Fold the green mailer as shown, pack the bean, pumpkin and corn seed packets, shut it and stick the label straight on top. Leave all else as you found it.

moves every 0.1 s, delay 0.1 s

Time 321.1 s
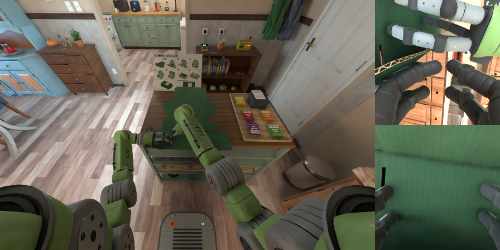C550 R490665366495598521599502513100t518442647i518558646m482560646r482440646e526606284 L472653346598522503522402501005t518517647i518496643m482483646r482517647e436627273 E500550

Li500483504
Ri500497500m500491501r500507501 Li500481504
Rt500506500i500494501m500490501r500509501 L501499495500505500500t500506500i500473503m500494500r500506500
Rt500510499i500494500m500488500r500512500 L500491481500508503500t500511500i500465502m500488500r500511500
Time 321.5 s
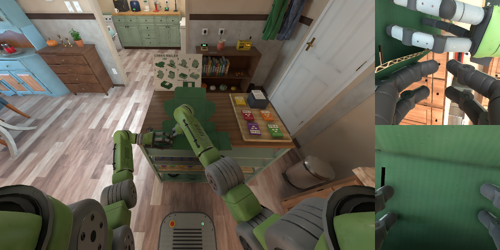C550 R490665365496598521599502513099t518442647i518557646m482559646r482440646e526606284 L472652346597523504523403501009t518517647i518492645m482483646r482517647e436627272 E500550

Ri500494500m500492501r500506500 L500487472501508507500t500512500i500466499m500488500r500512500
Rt500500499i500495500r500507501 L502485470501504512500i500476497
Rt500497500i500496500m500490502r500509502 L503485476501500515500
Rt500498501 L502484485501497515500i500495499
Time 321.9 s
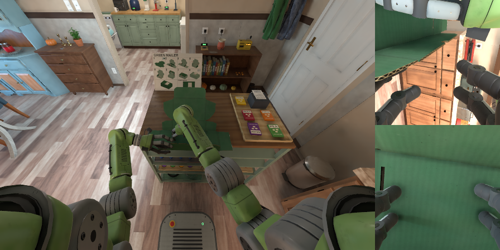C550 R490666364497598520599500514084t518450646i518550646m482560645r482442645e526606282 L472647334594535498535406499059t518530647i518455645m482471647r482529647e439624264 E500550

Rt500501501 L498482501502493512500i500502501
Rt500502500 L495480515503489510500i500507502
Rt500502500 L494479524503486509500i500511502
R502513497 L494480525504485508500i500512501
